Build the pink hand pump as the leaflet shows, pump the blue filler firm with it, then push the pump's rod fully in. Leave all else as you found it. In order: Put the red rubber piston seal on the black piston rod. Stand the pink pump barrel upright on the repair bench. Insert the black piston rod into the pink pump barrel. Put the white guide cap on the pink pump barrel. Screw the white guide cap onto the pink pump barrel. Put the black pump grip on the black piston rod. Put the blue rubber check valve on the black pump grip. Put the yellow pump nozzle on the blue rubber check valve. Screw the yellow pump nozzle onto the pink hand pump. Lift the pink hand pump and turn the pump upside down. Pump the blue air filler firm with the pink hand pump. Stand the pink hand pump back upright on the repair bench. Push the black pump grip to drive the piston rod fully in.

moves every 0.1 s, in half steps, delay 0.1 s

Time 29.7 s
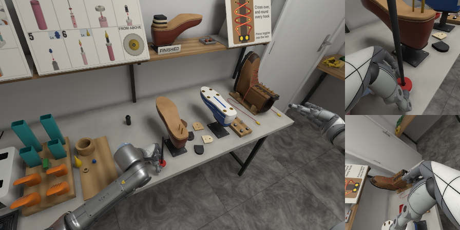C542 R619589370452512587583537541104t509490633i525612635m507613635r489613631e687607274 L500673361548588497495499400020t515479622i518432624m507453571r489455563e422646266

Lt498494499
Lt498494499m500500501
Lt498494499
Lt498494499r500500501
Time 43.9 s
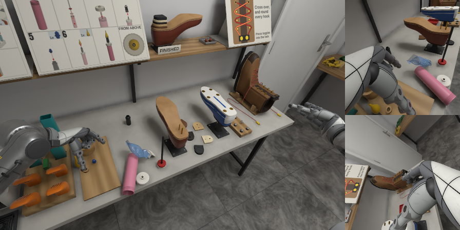C542 R618589370452512587583537541104t509490633i525612635m507613635r489613631e687607274 L438636344541591490477499403068t509508633i516394635m507453580r489456571e392610240

L529510542502510501500i500510500
L534512549500512500500i500510500
L535512552500514500500t500498498i500506500
L535512552501514503500t501495500i500505500
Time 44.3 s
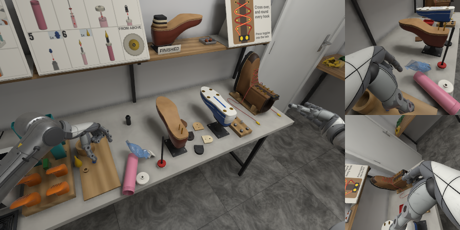C542 R618589370452512587583537541104t509490633i525612635m507613635r489613631e687607274 L444638353540591487470499405052t511498634i516407635m507453580r489456571e396612250

L537512553501512503500t501494500
L537510553502512501500t501494500
L537512553502514501500t501495500
L535512552502514501500t500498500i500502500
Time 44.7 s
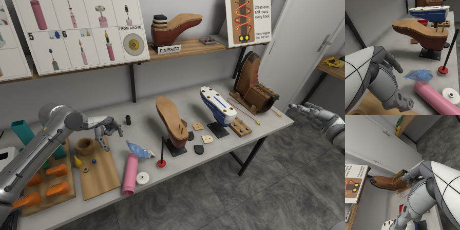C542 R619589370452512587583537541104t509490633i525612635m507613635r489613631e687607274 L452641364538591483460499408044t512492634i516410635m507453580r489456571e403613264

L534512549502512501500t500494501i500507500m500500498r500500498
L531516537502508501500t500498500i500499500m500501500r500501500
L527522523504506502500i500498500m500500501r500500501
L521530507i500496500m500500501r500500501
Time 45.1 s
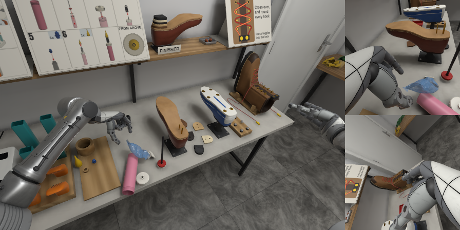C542 R619589370452512587583537541104t509490633i525612635m507613635r489613631e687607274 L459645374536591480453499412038t512487634i516413635m507453580r489457571e412614276

L515536496e506516501
L516536490500500500500
L514534489
L514532489
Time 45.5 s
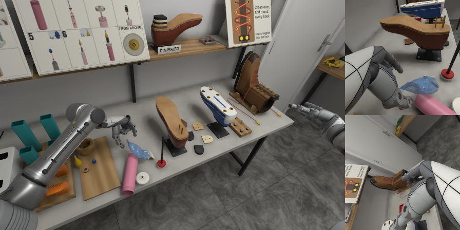C542 R618589370452512587583537541104t509490633i525612635m507613635r489613631e687607274 L462652374535591480452500412040t512488634i516411635m507453580r489457571e414617277

L511526492
L506518492
L503512495
hold
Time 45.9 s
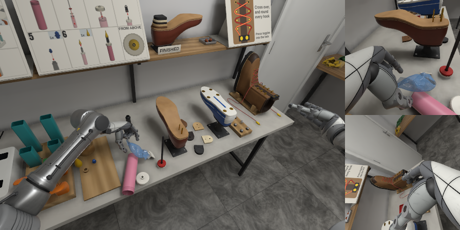C542 R619589370452512587583537541104t509490633i525612635m507613635r489613631e687607273 L464658372535591480452500412040t512488634i516411635m507453580r489457571e414621276

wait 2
Lt500497500i500503500
Lt501496500i500505500
hold
Li500505500
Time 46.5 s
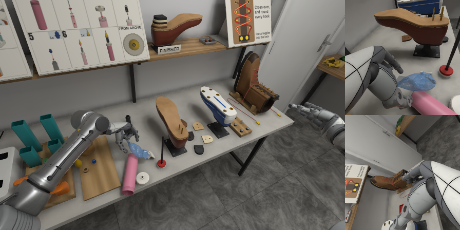C542 R619589370452512587583537541104t509490633i525612635m507613635r489613631e687607274 L464658372535591480452500412036t513486634i516413635m507453580r489457571e414621276

L502498496t500498500i500505500
Li500505500
L499498497t500498501i500505500
Lt501497501i500505500
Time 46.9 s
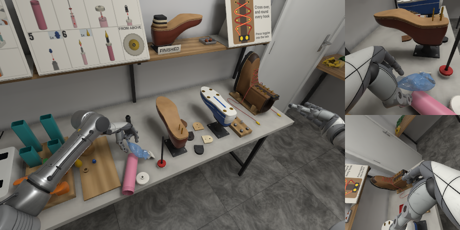C542 R619589370452512587583537541104t509490633i525612635m507613635r489613631e687607274 L465658372535591480452500412031t513483634i516419636m507453580r489457571e414621276

Lt501496500i500505500
Lt501495500i500505500
Lt501495500i500505500
Lt501496500i500505500
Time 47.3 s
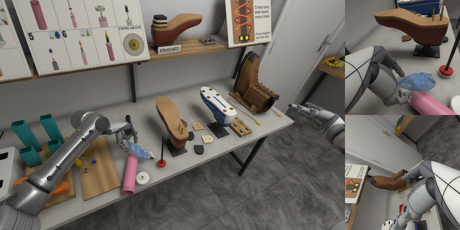C542 R619589370452512587583537541104t509490633i525612635m507613635r489613631e687607274 L464658372535591480452500412024t514479634i517425636m507453580r489457571e414621276

Lt501495500i500506500
Lt501495500i500506500
Lt501495500i500506500
Lt501495500i501506500
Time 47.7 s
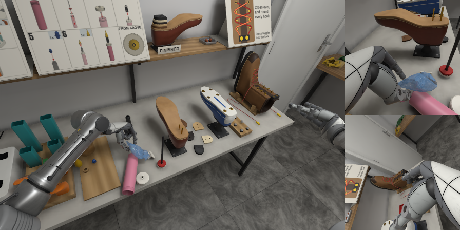C542 R619589370452512587583537541104t509490633i525612635m507613635r489613631e687607274 L465658372535591480452500412014t515473634i517432636m507453580r489457571e414621276

Lt501495500i501506500
Lt501495500i501506500
Lt501495500i500506500
Lt501495500i500506500
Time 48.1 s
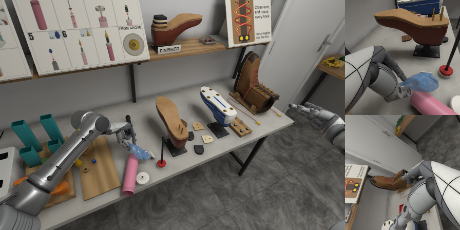C542 R619589370452512587583537541104t509490633i525612635m507613635r489613631e687607274 L465658372535591480452500412006t516468634i518438636m507453580r489457571e414621276

Lt501495500i501507499
Lt501495500i501507498
Lt501495500i501506498
Lt501494500
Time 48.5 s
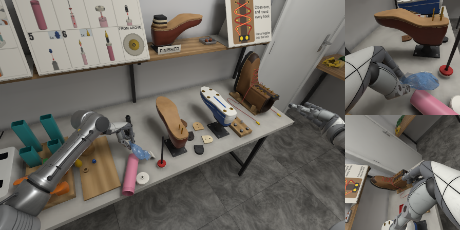C542 R619589370452512587583537541104t509490633i525612635m507613635r489613631e687607274 L465658372535591480452500412000t516463635i518445636m507453580r489457571e414621276

Lt501493500
Lt501496499i500501500
Lt501491497i501506498m500500499r500500499
Lt502487495i502511496m500500497r500500497
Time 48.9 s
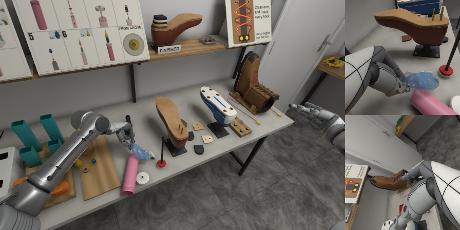C542 R619589370452512587583537541104t509490633i525612635m507613635r489613631e687607274 L465658372535591480452500412000t516461636i518444636m507453580r489457571e414621276

Lt502485495i503514495m500500496
Lt501485495i502513495r500500497
Lt502486496m500500497r500500497
Lt501486496m500500497r500500497
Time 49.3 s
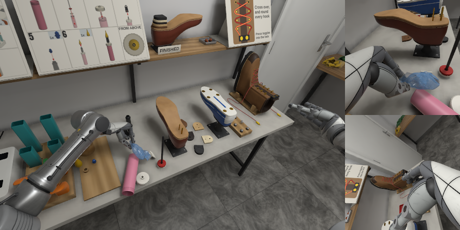C542 R619589370452512587583537541104t509490633i525612635m507613635r489613631e687607274 L465658372535591480452500412000t517460635i519444636m507453576r489457568e414621276

Lt501485495m500500497r500500497
Lt501485495m500500497r500499497
Lt501485495m500500497r500499497
Lt501486495m500500497r500499497
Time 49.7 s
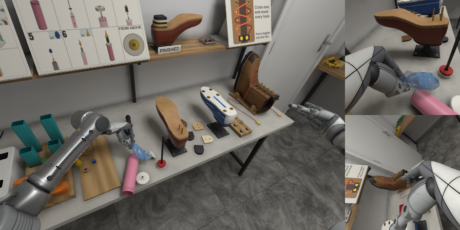C542 R619589370452512587583537541104t509490633i525612635m507613635r489613631e687607274 L465658372535591480452500412000t517460635i518444636m507453573r489456564e414621276

Lt501486495m500500497
Lt501486495m500499497r500499498
Lt502486495
Lt502485495r500498499
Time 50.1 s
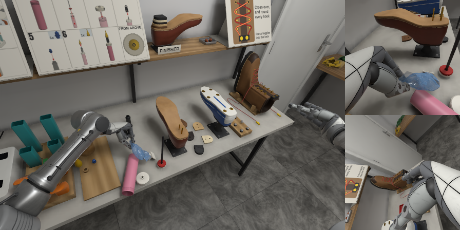C542 R619589370452512587583537541104t509490633i525612635m507613635r489613631e687607274 L465658372535591480452500412000t517460635i518444636m507453569r489455561e414621276

Lt502485495m500499499
Lt502485496
L501494498t502485496
L503488499t502485495
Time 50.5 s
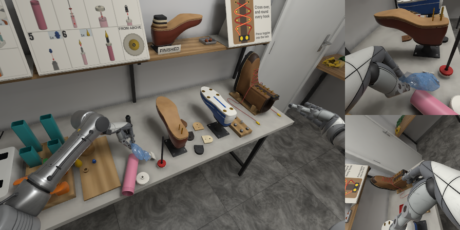C542 R619589370452512587583537541104t509490633i525612635m507613635r489613631e687607274 L465658372535591480452500412000t517460635i518444636m507451568r489453560e414621276

L504476500t502486495
L506466501t502486495
L508454502t502486495
L512448503t502486495
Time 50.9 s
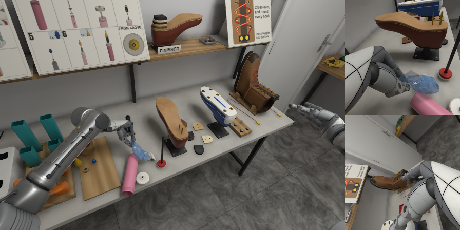C542 R618589370452512587583537541104t509490633i525612635m507613635r489613631e687607274 L465654373535591480452500412000t517460635i518444636m507451567r489453560e414619277

L512444508t502486495
L510444511t501486495
L508444515t501485495
L508442517t501485495
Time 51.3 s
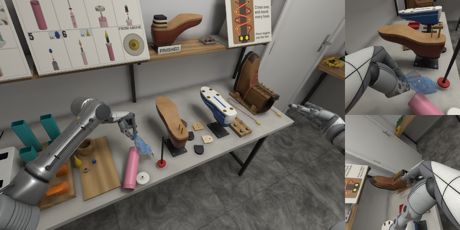C542 R619589370452512587583537541104t509490633i525612635m507613635r489613631e687607274 L468643375535591480452500412000t517460635i518444636m507451567r489453560e415614280

L504446520t501485495
L499448522t501486495
L494456522t501486495
L491464520t501486496
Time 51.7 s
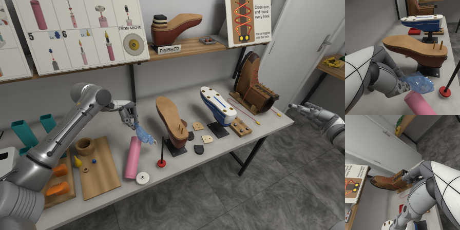C542 R619589370452512587583537541104t509490633i525612635m507613635r489613631e687607274 L469633379536591480452500412000t517460635i518444636m507451567r489453560e418607285

L491476515t501486496
L494484508t501486496
L496492503t501486495
Lt501486495
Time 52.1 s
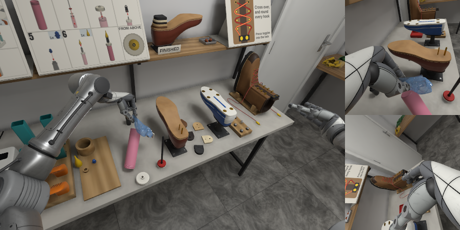C542 R619589370452512587583537541104t509490633i525612635m507613635r489613631e687607274 L467627383536591480452500413000t517459635i518444636m507451567r489453560e420603288

Lt501486495
Lt501486495
Lt501486495
Lt501486496
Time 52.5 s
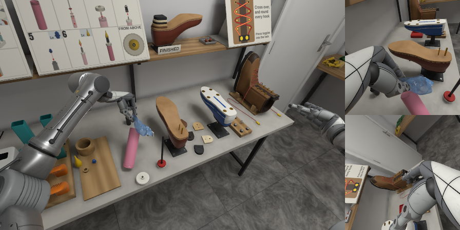C542 R619589370452512587583537541104t509490633i525612635m507613635r489613631e687607274 L467627384535591480452500412000t517460635i518444636m507451567r489453560e421603288

Lt501486496
Lt501486496
Lt501486495
Lt501486495
